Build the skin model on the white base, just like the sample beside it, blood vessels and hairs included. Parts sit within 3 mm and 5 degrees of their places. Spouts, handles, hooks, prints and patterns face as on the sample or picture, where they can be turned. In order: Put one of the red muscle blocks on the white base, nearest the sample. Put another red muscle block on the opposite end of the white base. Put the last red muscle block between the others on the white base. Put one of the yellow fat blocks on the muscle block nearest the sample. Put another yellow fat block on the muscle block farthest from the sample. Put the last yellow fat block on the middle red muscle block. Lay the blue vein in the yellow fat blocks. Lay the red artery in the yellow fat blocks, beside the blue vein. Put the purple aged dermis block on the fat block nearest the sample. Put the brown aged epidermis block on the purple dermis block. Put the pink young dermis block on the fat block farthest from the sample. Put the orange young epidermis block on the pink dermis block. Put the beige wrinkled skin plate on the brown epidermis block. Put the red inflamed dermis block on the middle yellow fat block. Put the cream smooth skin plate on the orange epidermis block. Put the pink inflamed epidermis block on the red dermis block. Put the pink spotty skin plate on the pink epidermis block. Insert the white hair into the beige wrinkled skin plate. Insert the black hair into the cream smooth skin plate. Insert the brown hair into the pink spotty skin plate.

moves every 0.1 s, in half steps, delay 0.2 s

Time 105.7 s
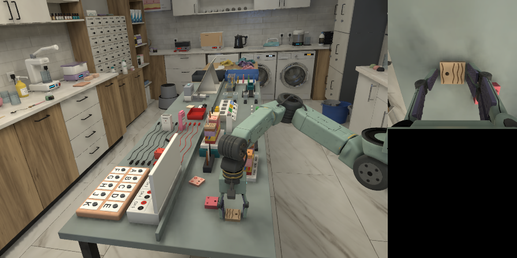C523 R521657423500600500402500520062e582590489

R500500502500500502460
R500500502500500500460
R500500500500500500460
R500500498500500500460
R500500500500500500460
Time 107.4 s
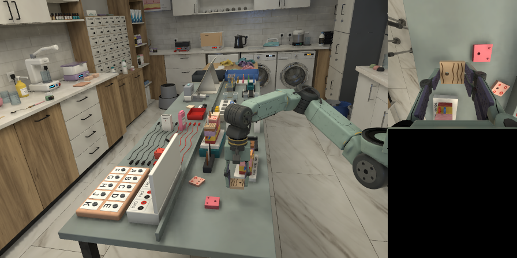C523 R528637446499600500402499521049e600585496

R533444599502502498500
R536452604500504498500
R538468606
R537486608502504500500
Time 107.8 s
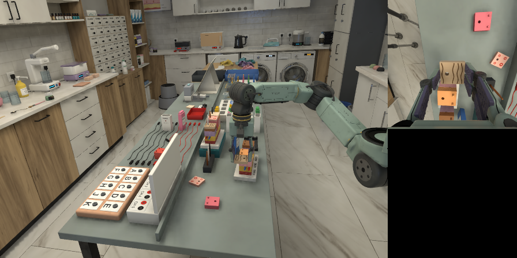C523 R535625467500600499403500523049e616583500

R537500612
R537512610
R537524608500502498500
R533528595500504498500
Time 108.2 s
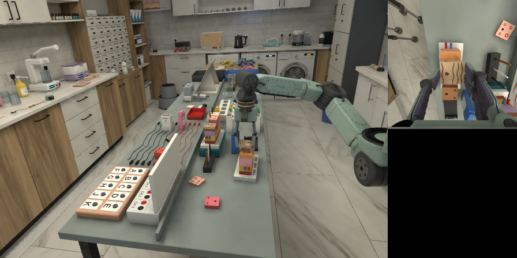C523 R542622488499600499403499526049e628586503

R526524576
R517516549
hold
R500502502502500500500
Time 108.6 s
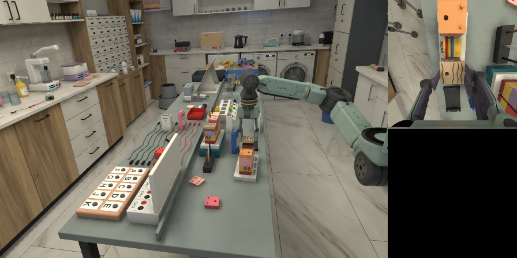C523 R550628509500600499404501528049e636591504

R498500498
R500500500
R500502500
R500510500
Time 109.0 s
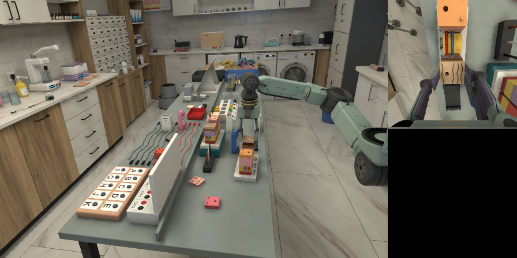C523 R550628511500600500404500527049e637592504

R502516500
R502516500
R500516500
R500518500
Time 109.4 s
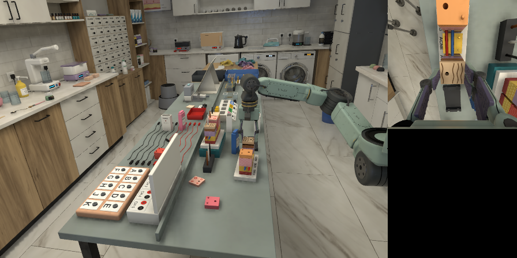C523 R550631511500600500404500527049e637593505

R500518500
hold
R498512500
R498506500
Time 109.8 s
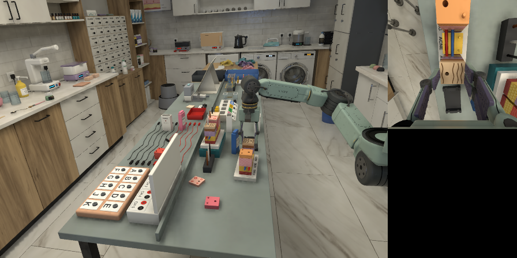C523 R550632511499600500404499527049e638594505

R500502500
hold
hold
R500502500500500500513
hold
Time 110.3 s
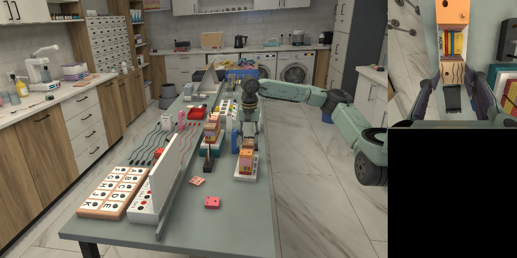C523 R550632511500600500404500528049e638594505

hold
hold
hold
hold
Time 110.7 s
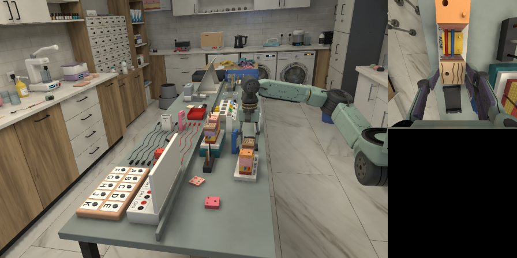C523 R550632511500600500404500528060e638594505

R496486497
R491460491
R474446472
R451454447500502500500
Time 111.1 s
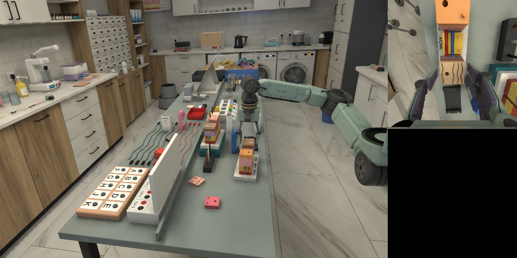C523 R550631511500600500404500528062e637593505

R433468428
R424474419500502500500
R425476417500502500500
R427478417500502500500
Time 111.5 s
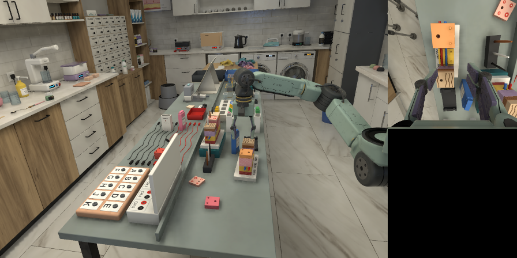C523 R541621500500600500404500528062e627587503

R426478419
R425480417500502502500
R423484415500504502500
R426490419
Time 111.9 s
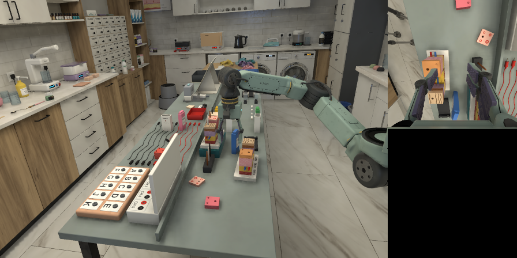C523 R525616482500600500405500530062e610581498

R433494428
R447498442500500500500
R467500463
hold
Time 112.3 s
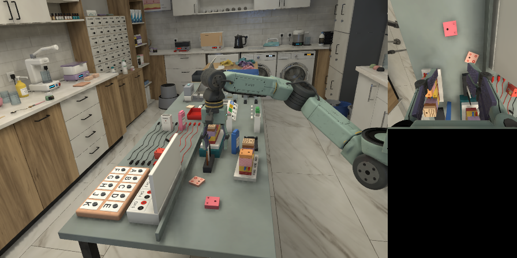C523 R509614464500600500405500531062e592579489

hold
hold
R500500500
B501499500
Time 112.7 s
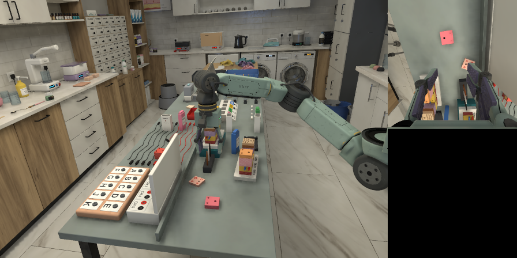C523 R505614460500600500405500531062e587578486

B506496500
B512493500
B518489500
B524485500
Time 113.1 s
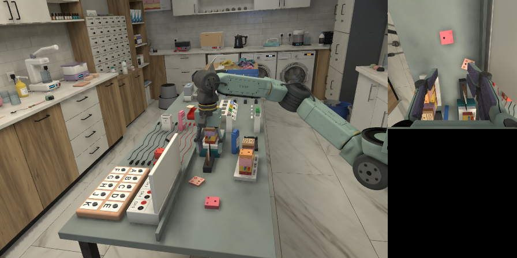C523 R505614460500600500405500531062e587578487

B530481501
B536477501
B540474501
B544472500
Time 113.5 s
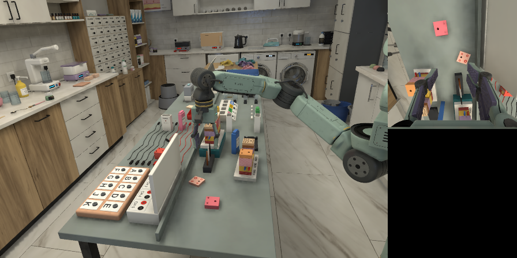C523 R501614471500600500405500531062e584578498

B548469500
B553467501
B556465501
B557464501
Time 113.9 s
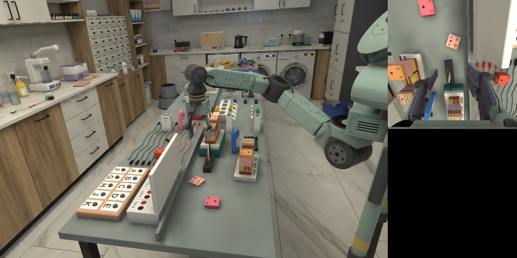C523 R495614493500600500405500531062e578578519

B560462501
B561461501
B560461500
B560462500
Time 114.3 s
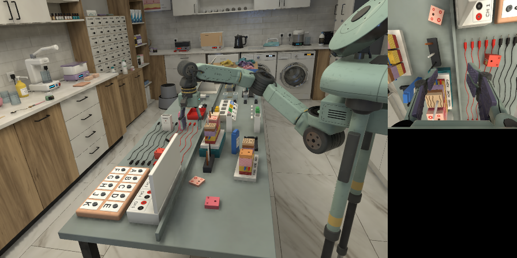C523 R487614521500600500405500531062e569578548

B559463501
B559463501
B556464501
B555465501
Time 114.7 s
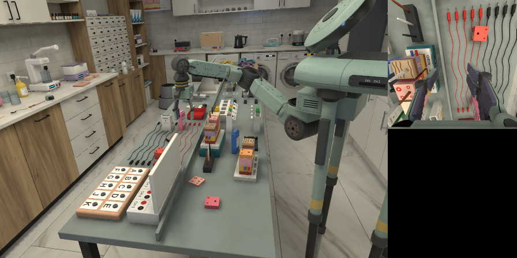C523 R478614551500600500405500531062e560578578

B552467501
B548470500
B543473500
B538476500
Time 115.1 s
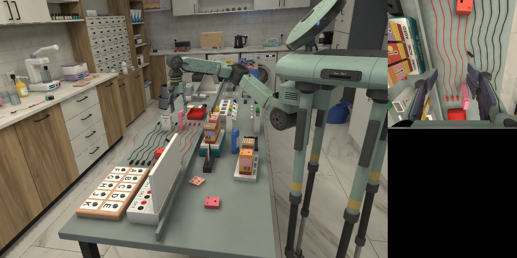C523 R470614578500600500405500530062e552578605

B534478501
B528482501
B523486500
B516490500
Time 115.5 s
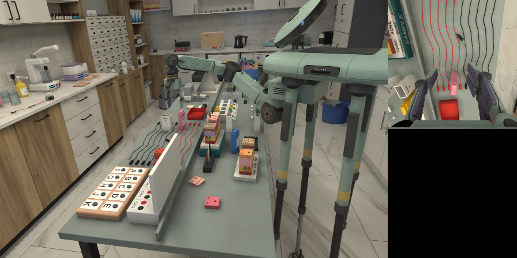C523 R464614597500600500405500530062e546578624

B510493500
B505497500
hold
hold
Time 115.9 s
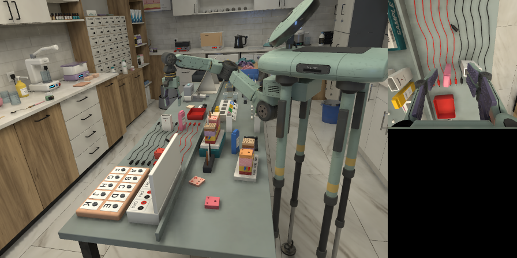C523 R461614606500600500405500530062e544578633

hold
hold
hold
hold
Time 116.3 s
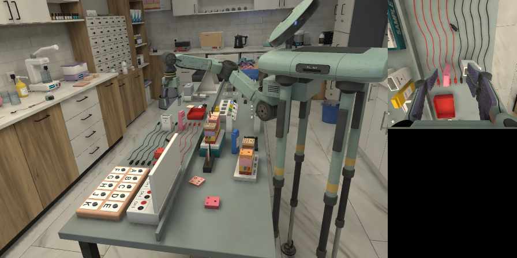C523 R461614606500600500405500530062e543578633

R494504469
R488510438
R483516407500502500500
R479522392
R478530384500502500500
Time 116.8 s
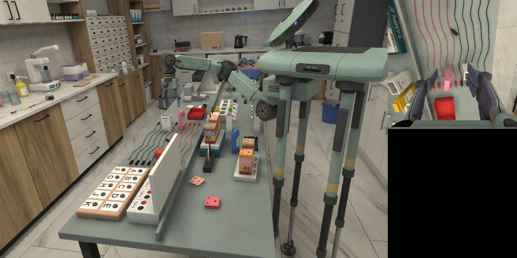C523 R460615599500600500405500530062e541578631

R479536388500502500500
R479540390
R480546394500502500500
R480550396
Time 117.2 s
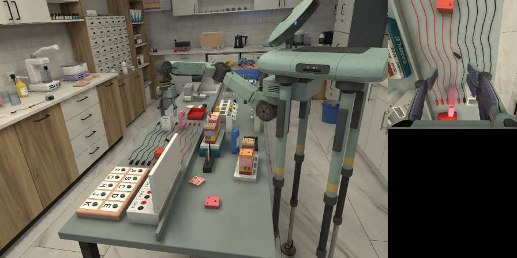C523 R456621575500600500405500532062e530579622

R480554396498502502500
R480560396498502502500
R481560404500502502500
R485552419500502500500
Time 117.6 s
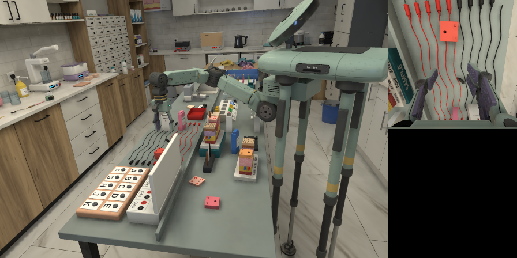C523 R452632552501600500406501533062e519583611

R490538444
R496520471
R499506492
R500500500
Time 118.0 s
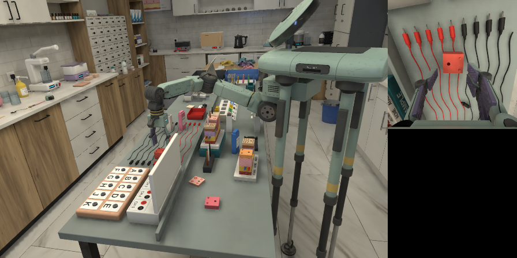C523 R449643535501600501406501535062e511588599

hold
R498504500
R496520499500502502500
R494536499
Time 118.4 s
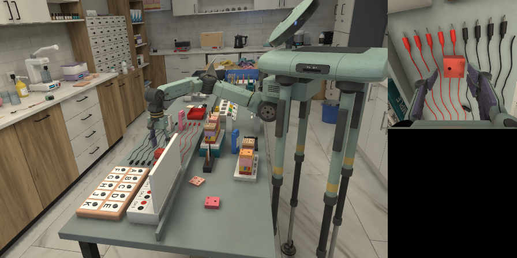C523 R449644534501600500406500535062e510588599

R494538501
R498528500
R500514500
hold
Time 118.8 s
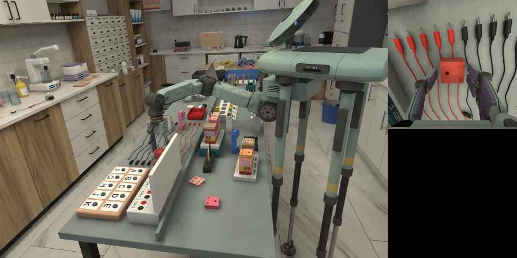C523 R447650534500600500406500535062e509591599

R500500500
R500500500
R500500500498500500460
R500500500498500500460
R500500500500500500460
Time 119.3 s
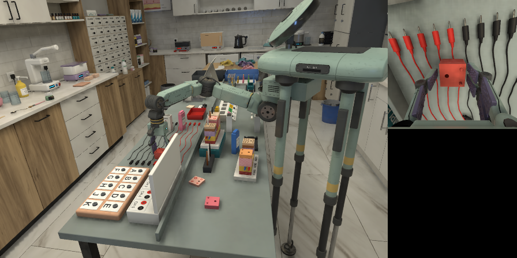C523 R447652534500600500406500535062e509592600

R500500500500500500460
R500500500500500500460
R500500500500500500490
R500500500500500500490
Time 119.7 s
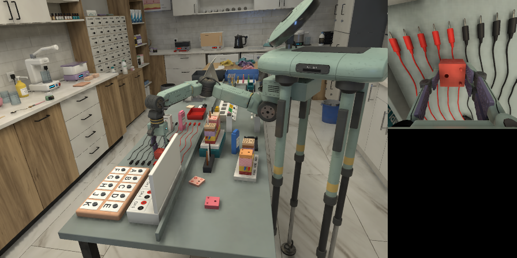C523 R447652534500600499406500535050e509592600

R500500500500500500490
R502494498
R512470489
R523442477
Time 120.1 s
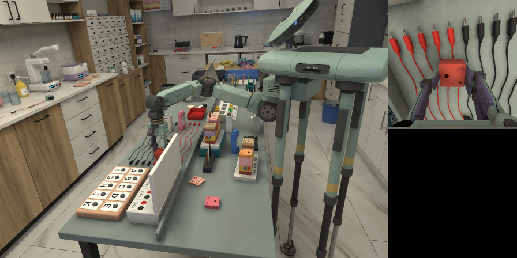C523 R447652534500600499406500535049e509592600

R544422462
R560412446500498500500
R569412439e503472478
R569414437500498500500e500476474
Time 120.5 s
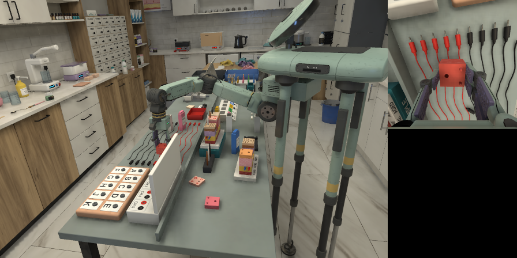C523 R453641529500600499407500535049e511586599

R567414439
R569414437500498498500
R572414433500496498500e496478453
R572418435e495484449
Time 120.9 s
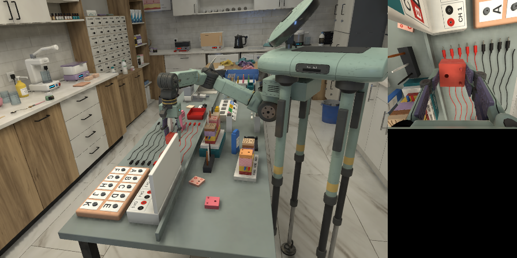C523 R468622516499600499406499534049e512578593

R572424435
R574428434500498500500
R565442442e507472448
R548458456e494496457
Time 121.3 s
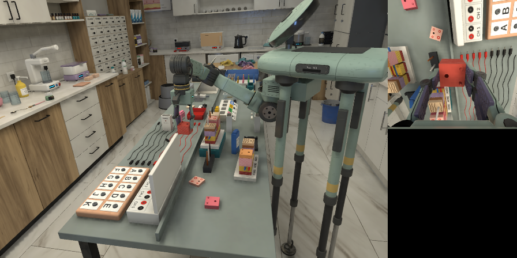C523 R483604502499600499405500533049e513572583

R525478477e490508472
hold
hold
R498500500
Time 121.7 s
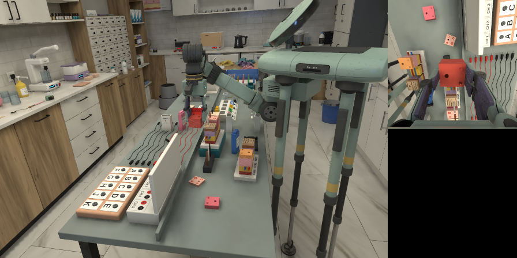C523 R494595492499600500405499532049e513569574

hold
B501497500
B502492500
B505486500
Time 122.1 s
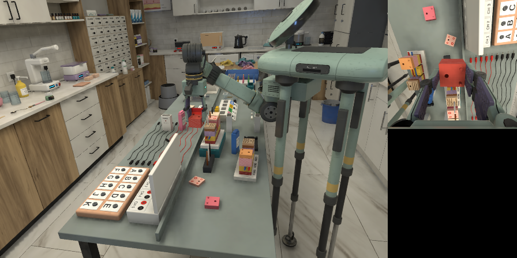C523 R494595492499600499405500532049e513570573

B507480500
B509475500
B510471500
B511467500
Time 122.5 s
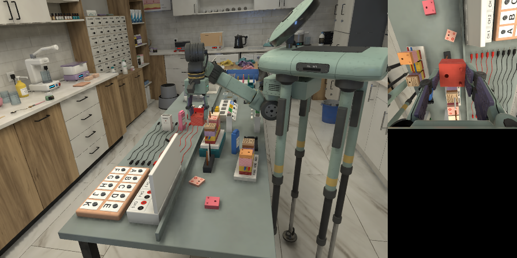C523 R497595499499600500405499532049e515570579

B512464499
B513461499
B514459500
B514458500
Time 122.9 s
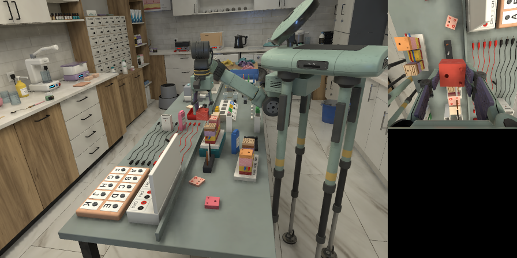C523 R503595513499600500405499532049e520570592

B515457500
B515458500
B514460500
B512463499
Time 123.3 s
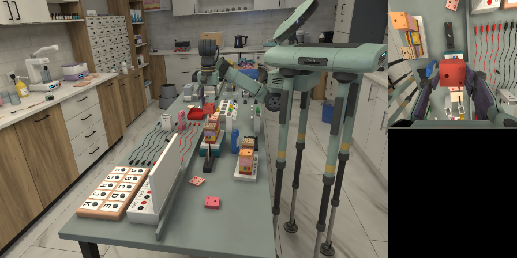C523 R510595532499600499405499532049e528570610

B511466499
B511469500
B510473500
B508478500
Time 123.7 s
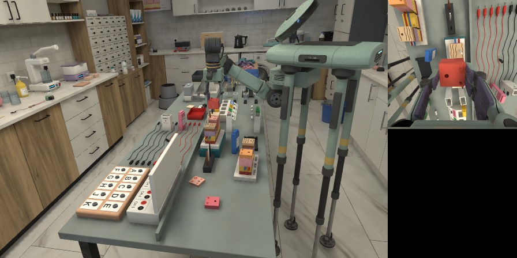C523 R516595546499600499405499532049e535570627

B506483500
B504488500
B502494500
hold
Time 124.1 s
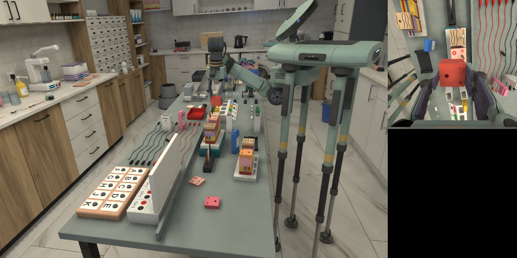C523 R520595556499600499405499532049e539570637

hold
R512508469
R527516437
R540524405500498500500
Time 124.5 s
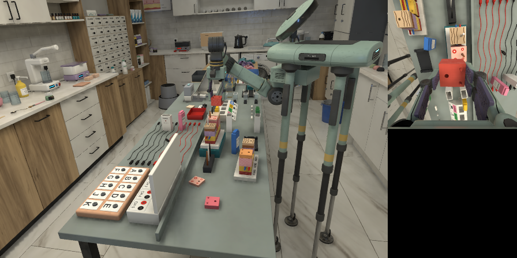C523 R520595556499600499405500532049e539570638

R545530391
R549532384500498502500
R551532380500496502500
R551532378498496500500
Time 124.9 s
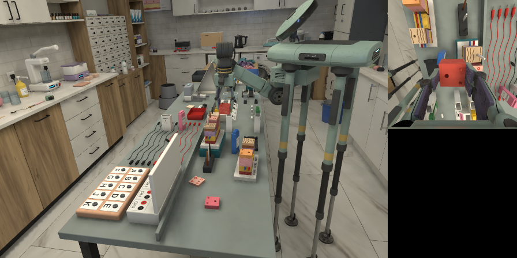C523 R529601536500600500405500531049e539570623

R549532384
R549534384498498500500
R545544391498498502500
R531576426
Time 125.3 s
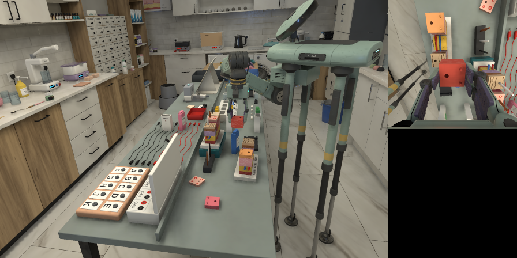C523 R540608510500600500404500529049e543573599

R513604463
R502600488
R501578496
R500542500
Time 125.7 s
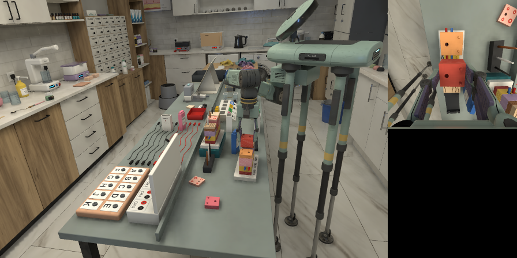C523 R546625497499600500404499528049e546580585

R500514502
hold
hold
R500506500500498498500
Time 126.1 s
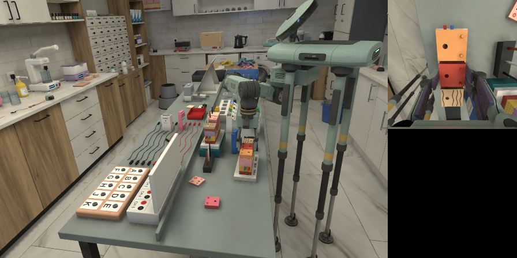C523 R546633496499600499404499528049e543585586

R502512502
R500516502
R500514500
R500516500
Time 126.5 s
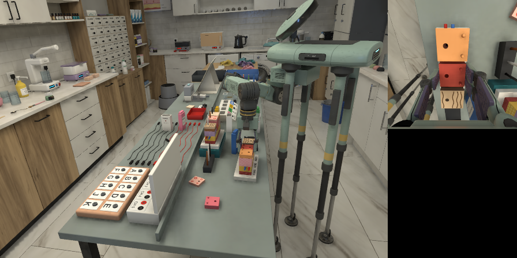C523 R546635497500600499404500528049e543586586

R500518500
R500514500
hold
R500506500
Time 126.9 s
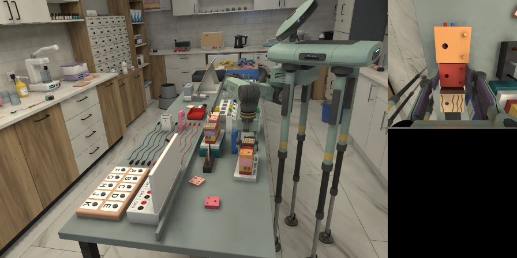C523 R546637497500600499404500528049e542587587

R500502500
R500500500
hold
hold
R500500500502500500513
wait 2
R500500500
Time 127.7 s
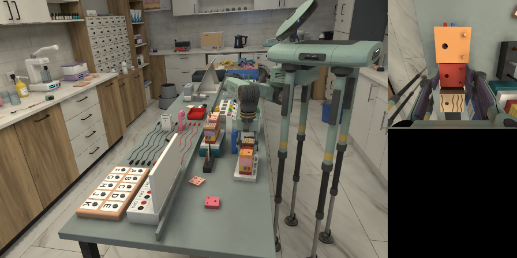C523 R546637497500600500404500528050e542587586

hold
hold
R500482502
R499450504
